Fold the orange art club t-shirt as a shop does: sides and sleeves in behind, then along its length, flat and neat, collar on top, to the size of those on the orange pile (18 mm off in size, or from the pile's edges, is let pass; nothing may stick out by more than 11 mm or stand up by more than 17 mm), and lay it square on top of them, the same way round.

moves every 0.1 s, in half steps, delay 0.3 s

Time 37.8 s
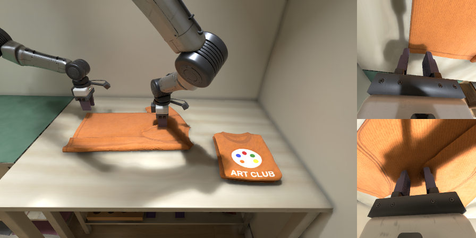C535 R485628424500600500506500400034e514535364 L397619439500600499505499400033e319548442

R501504502
R500506500
R500508500
R500506500
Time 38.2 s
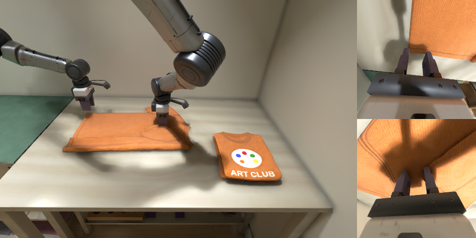C535 R485628426500600500506500400034e513535365 L397619439500600499505499400033e319548442

R498504501
R500504500500500500497
R500504500500500500509
hold
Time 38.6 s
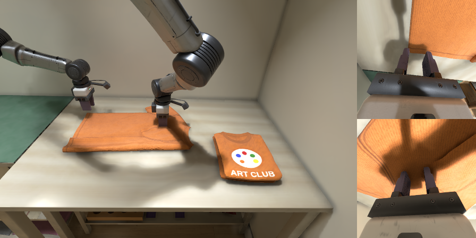C535 R485630426500600500506500400034e513536366 L397619439500600499505499400033e319548442

hold
hold
hold
hold
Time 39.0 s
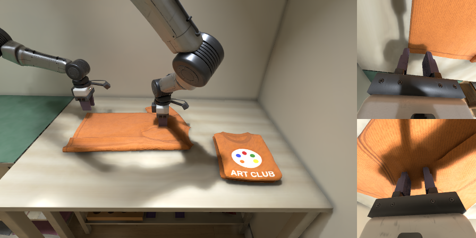C535 R485630426500600500505500400033e513536366 L397619439500600499505499400033e319548442

R498496501
R499490502
R500482506e512490505
R501474510
R499474513
R499480513499500498500
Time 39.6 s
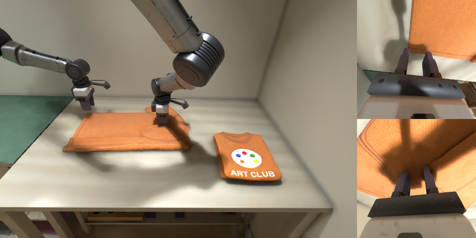C535 R485629427500600500506500400033e513536366 L397619439500600499505499400033e319548442

R498484523
R500488535
R500492550
R499492563
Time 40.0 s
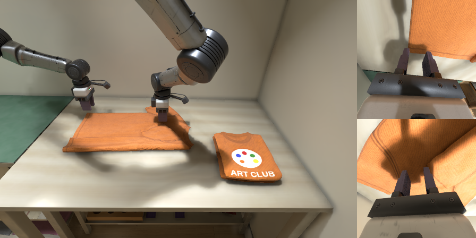C535 R485623430501600500506500400033e515534368 L397619439500600499505499400033e319548442

R498492573
R500492579
R500492579
R499494577
